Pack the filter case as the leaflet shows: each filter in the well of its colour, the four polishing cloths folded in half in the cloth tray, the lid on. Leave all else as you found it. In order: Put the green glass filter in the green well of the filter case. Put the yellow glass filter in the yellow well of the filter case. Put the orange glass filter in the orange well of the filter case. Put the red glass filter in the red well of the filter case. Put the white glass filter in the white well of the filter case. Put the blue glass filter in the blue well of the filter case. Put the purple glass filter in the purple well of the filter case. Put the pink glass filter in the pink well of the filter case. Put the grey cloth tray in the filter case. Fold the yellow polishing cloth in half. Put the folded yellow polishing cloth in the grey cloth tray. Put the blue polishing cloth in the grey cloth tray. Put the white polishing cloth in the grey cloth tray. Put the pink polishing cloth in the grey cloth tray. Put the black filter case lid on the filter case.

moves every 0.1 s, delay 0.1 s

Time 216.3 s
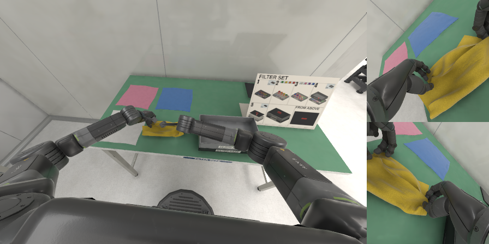C553 R495655355500600500500500600000t520544620i523563623m507546624r490540559l479541553e568598297 L447655364500600498479498402021t515464626i524417626m506437626r490460566l478461560e387595285 E506552

Rt498516493l500501498 Lt500491497i500502500m500503499
Rt498515493i499495499r500501499 Lt502481492i499508499m500508497r500500498l501499498
Rr500501499 Lt503473487i499513498m499512494r500500497
R501502498 Lt503476488i499514498m499513494r500500497l501500497
Ri499494498m499493495r499501499 Lt502481490r500500497l501500497
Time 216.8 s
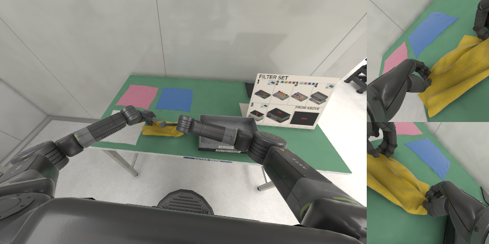C553 R495655354500600499500501600000t521547620i523563623m505541622r490541557l478542551e568598297 L447655364500600498479498402002t517448621i523424625m506439625r490460564l479460558e387595285 E506552

Rt497514493r499501499 Lt500484492i499508499m500514494r500500497
Rr500501499 Lr500500497l500500498
Rr500501499 Lr500500497l500500498
Ll500500498
Lr500499497l500499498
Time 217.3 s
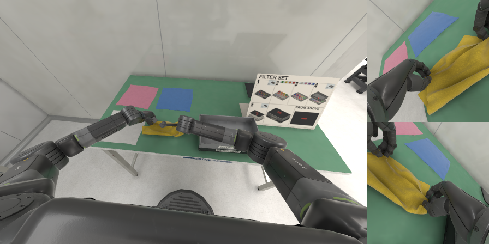C553 R495655354500600499500501600000t521548620i522564623m505540622r490542556l478542551e568598297 L447655364500600498479498402000t519444619i523425625m507440625r490460560l479460554e387595285 E506552

R501500499 L501500498l500499498
R501497499 L501497498
R501494499 L501494499r499499499l500499499
R501492499e501494504 L500491500i499508498l500499499
R501488499 L500487499r500499499
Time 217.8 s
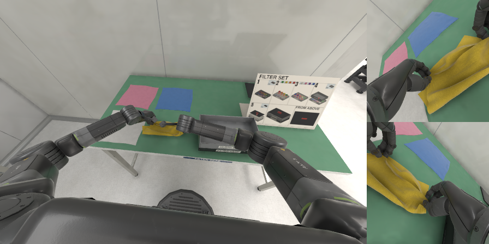C553 R495654354500600499500501600000t521549620i522564623m505539621r490543556l478542551e568597297 L447654363499600497479497402000t520444619i523426625m507440625r490459557l478459552e387595285 E506552

R501484499m499495497 L500483498t499486493r500498499
R501480499 L501480498m499513494
R501480499 L501480497
R501480499 L501480497i500508499m499513494
R501480499 L500480498t498487493i500508499
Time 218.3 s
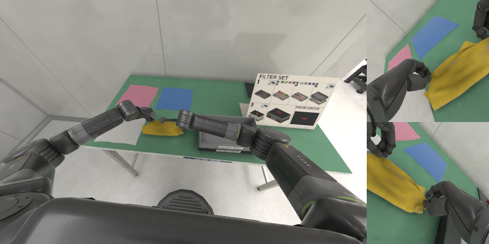C553 R495646354500600499500501600000t521548620i522564623m505540621r490543556l478542551e569594299 L447646363499600497479497402000t520441619i523427624m506445623r490457556l478458551e385592285 E506552

R501480499 L500480498m499509496
R500480499 L501480498t498487493
R501486499 L501486498t498487493i499509498
L501492498t498487493
R501498499
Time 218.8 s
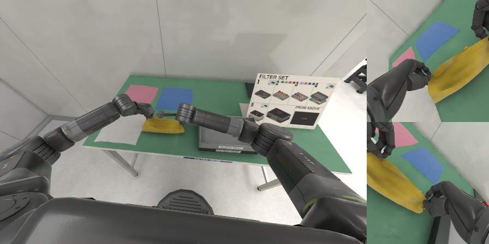C553 R495638354500600499500501600000t521548620i522564623m505540621r490543556l478542551e570591300 L446638362499600497479497402000t520439619i523427625m505451621r490457556l478458551e384589286 E506552

hold
Lm500504499
hold
Lt498488493
hold
Lm500504498
L501498499
R501496499 L501495499
R501491498 L501490498
R502482497e502490505 L501482498e496491502
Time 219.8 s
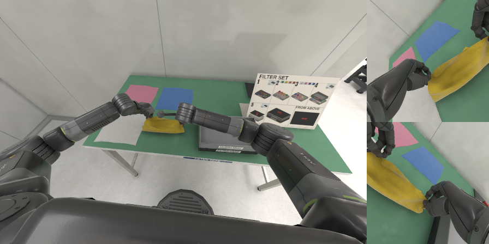C553 R495637354500600499500501600000t521548620i522564623m505540621r490543556l478542551e570591300 L446637362499600497479497402000t520439619i523427625m506451621r490457556l478458551e384588286 E506552

R503475496 L500475497
R503469496 L500470496
R503468495 L500468495
R504467496 L501467496
R504467496 L501467496
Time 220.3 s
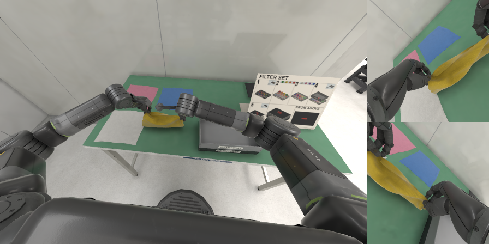C553 R496624352500600499500501600000t521548620i522564623m505540621r490543556l478542551e571585303 L446624361499600497479497402000t520439619i523427625m506451621r490457556l478458551e382584287 E506552

R505467496 L502467497
R506467497e504482506 L502467497
R508468497 L504467497500499500500
R509467498500499499500 L505467497i499510498
R510468498 L505467497500499500500
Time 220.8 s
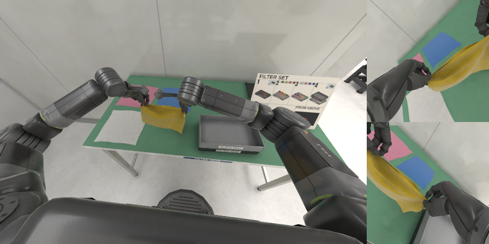C553 R498608351500600499500501600000t522549620i522564623m505539621r490543556l478542551e573578305 L447608360500600497480497402000t521439619i523427625m506452621r490457556l478458551e382579290 E506552

R511468499500499500500 L505468497500499500500
R511468499500499500500 L506468497
R511468499500499500500 L506468498500498501500
R511468499500499500500 L506467498e507486513
R511468499 L507467498500498500500
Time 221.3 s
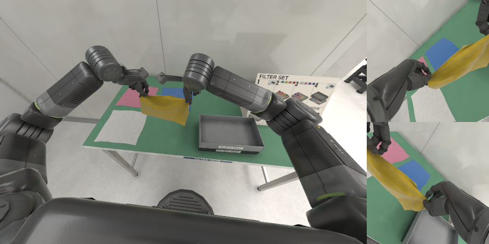C553 R503592351500600499497501600000t522549619i522564624m505538621r490543556l478542551e576570307 L450592359500600497481497402000t521438619i524427625m506452621r490457556l478458551e384574295 E506552

R510469499500499500500 L507469498
R509471499 L506471498500498500500
R508478499 L504477498
R506485499e502488501 L503485498
R504492499 L501492499
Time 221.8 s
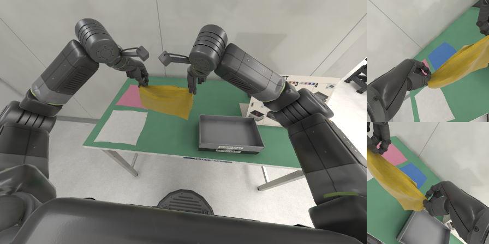C553 R506579351500600499496501600000t522549619i522565624m505538620r490543556l478542551e577563307 L453579358500600497483497402000t521438619i524427625m506452621r490457556l478458551e388568301 E506552

hold
hold
R502500499500500500500
hold
hold
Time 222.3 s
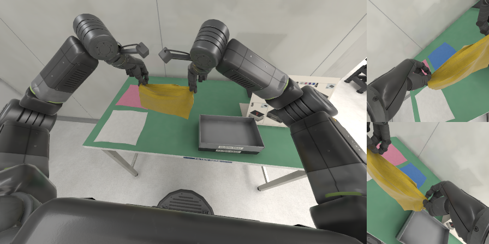C553 R506578351500600499496501600000t522549619i522565624m505538620r490543556l478542551e578561308 L454578358500600497483497402000t521438619i524427625m506452621r490457556l478458551e389567302 E506552

hold
hold
B499501500
B491506500
B478515499
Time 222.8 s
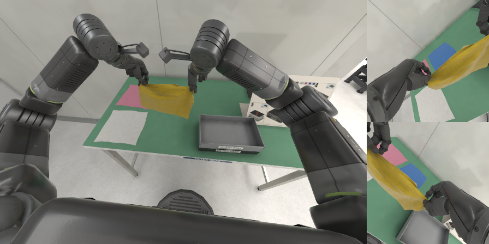C553 R506578351500600499496501600000t522549619i522565624m505538620r490543556l478542551e578561307 L454578358500600497483497402000t521438619i524427625m506452621r490457556l478458551e389567302 E506552

B466524499
B461528499
B463526500
B473519500
B487509500
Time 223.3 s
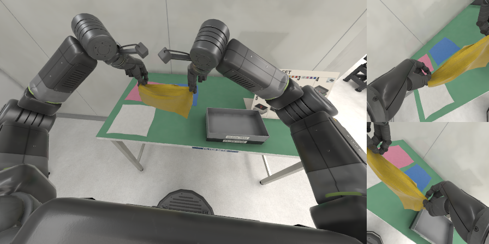C552 R506577351500600500495500600000t522549619i522565624m505538620r490543556l478542551e581561311 L454577358501600498483498402000t521438619i524427625m506452621r490457556l478458551e392567305 E506552

hold
hold
hold
hold
hold
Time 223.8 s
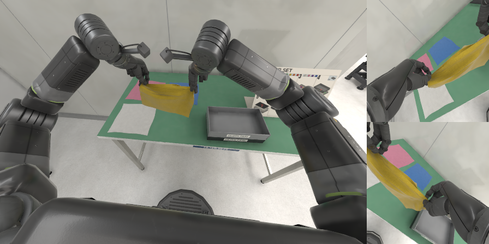C553 R506578351499600498496502600000t522549619i522565624m505538620r490543556l478542551e577561306 L454578358500600497482497402000t521438619i524427625m506452621r490457556l478458551e388567301 E506552

hold
hold
R504501502
hold
hold
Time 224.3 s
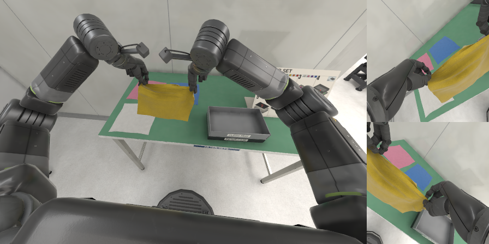C553 R506578351500600499496501600000t522549619i522565624m505538620r490543556l478542551e578561308 L454578358500600497482497402000t521438619i524427625m506452621r490457556l478458551e389567302 E506552

R500498498500500500500 L500498498500500500500
hold
hold
hold
hold
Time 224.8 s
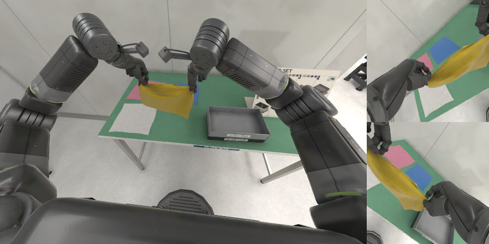C553 R506577351500600499495501600000t522549619i522565624m505538620r490543556l478542551e578561308 L454577358500600497482497402000t521438619i523427625m506452621r490457556l478458551e389567302 E506552

hold
R502503496 L501503496
R503506492 L502508492
R504511486500501500500e508502497 L503516485
R505515481500502500500e512498496 L504522480
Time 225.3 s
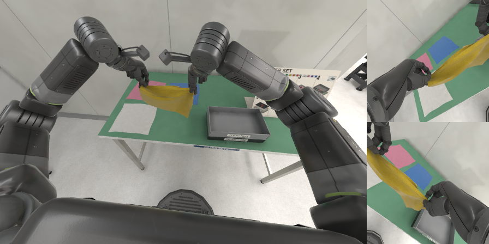C553 R506578350500600499495501600000t522549619i522565624m505538620r490543556l478542551e578562307 L454579356500600497482497402000t521438619i523427625m506452621r490457556l478458551e389568302 E506552

R506518477500502500500e513502495 L505527476501500500500
R506520475500502500500e512501495 L506529474
R506521474500502500500e513499495 L506530473
R506521474500502500500e511502495 L506530473500501501500
R506521474499502500500e510505495 L506531473
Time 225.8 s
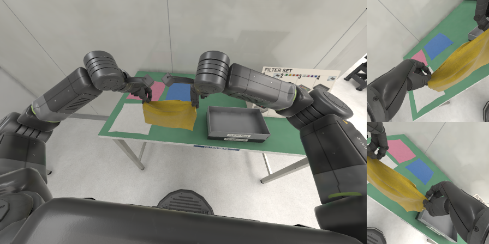C553 R509588338500600499499501600000t522549619i522565624m505538620r490543556l478542551e584561305 L457592344500600498482498402000t521438619i523427625m506452621r490457556l478458551e384573296 E506552

R506521475499502500500e511502495 L505531473
R505522478e509501496 L505531476500500500500
R505522481500502500500 L504530480
R504522485 L503528484500500500500
R503521489 L502525488
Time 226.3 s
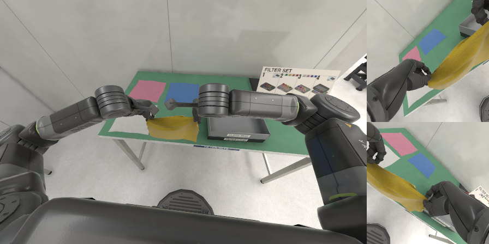C553 R511600328500600499502501600000t522549619i522565624m505538620r490543556l478542551e589563303 L459607333500600499481499402000t521438619i523427625m506452621r490457556l478458551e381579289 E506552

R502522492 L500525491
R501523494 L500525493
R501524495 L499526494
R501523496 L499524496
R501519496 L499521496
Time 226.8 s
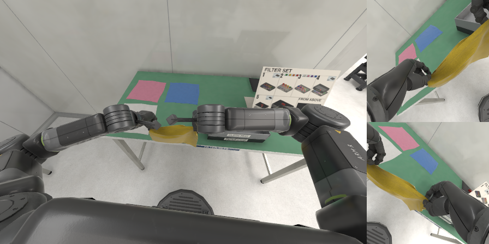C553 R511611324500600499502501600000t522549619i522565624m505538620r490543556l478542551e589571301 L459620330500600499481499402000t521438619i523427625m506452621r490457556l478458551e380584284 E506552

R501514497 L500516497
R501507499 L500509498
hold
R502500500
hold
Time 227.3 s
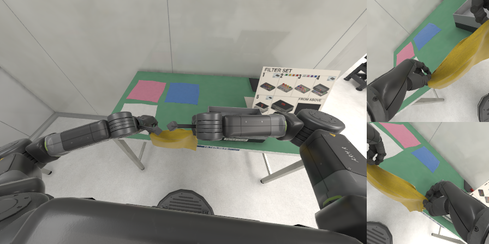C553 R511616324500600499502501600000t522549619i522565624m505538620r490543556l478542551e589574300 L459625329500600499481499402000t521438619i523427625m506452621r490457556l478458551e379586282 E506552

hold
hold
hold
hold
hold
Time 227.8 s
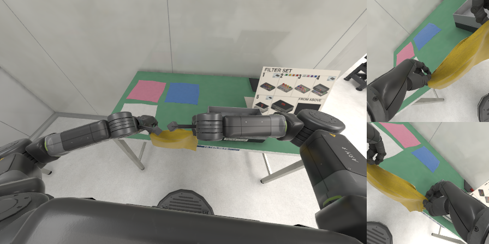C553 R511617324500600499502501600000t522549619i522565624m505538620r490543556l478542551e590575300 L459625329500600499481499402000t521438619i523427625m506452621r490457556l478458551e379586282 E506552

hold
hold
hold
hold
R501503502e501498500 L499505500
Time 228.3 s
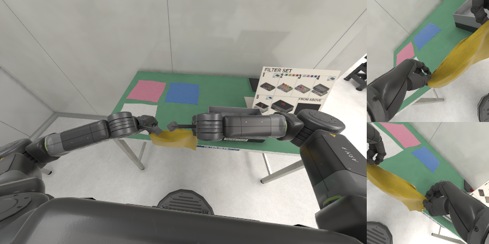C553 R511617323500600499502501600000t522549619i522565624m505538620r490543556l478542551e590575300 L459625329500600499481499402000t521438619i523427625m506452621r490457556l478458551e379586282 E506552

R502508504 L499510500
R502514507 L499516501
R503518509 L499519503
R503519513 L500519506
R504518517 L500517511
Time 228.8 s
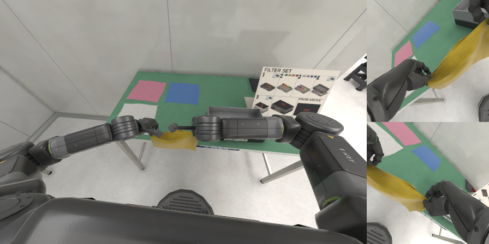C553 R511623327500600498502502600000t522549619i522565624m505538620r490543556l478542551e590576299 L459631330500600499481499402000t521438619i523427625m506452621r490457556l478458551e379588281 E506552

R504517523 L501514516
R505516528 L501511521
R505514531e500501500 L502508524
R505512532e498499502 L502508526
R505511532e497499502 L502507526e510502513
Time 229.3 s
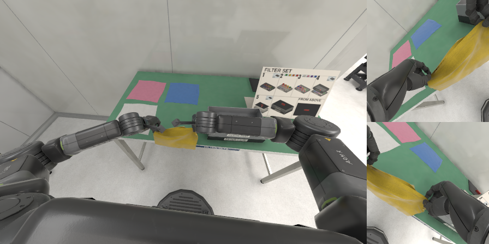C553 R512631339500600498502502600000t522549619i522565624m505538620r490543556l478542551e590579298 L460637340500600498481498402000t521438619i523427625m506452621r490457556l478458551e382591283 E506552

R504510532e496500502 L502506527e510501513
R505509533e494500503 L503504528
R505507533e494499503 L503503529
R505506533e492499504 L503502530
R505504533e490499505 L503501531
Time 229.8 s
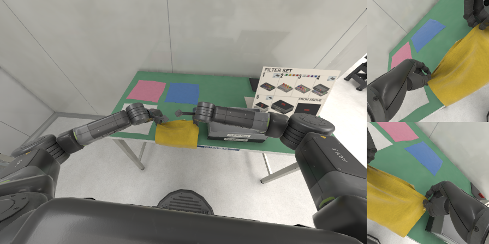C553 R514636353500600498502502600000t522549619i522565624m505538620r490543556l478542551e587578300 L461639352500600498481498402000t521438619i523427625m506452621r490457556l478458551e388592289 E506552

R505504533e489499505 L503501532
R504503534e488499505 L503500532
R505503534e486498506 L503500532
R505503534 L503501532
R505503534 L503501532
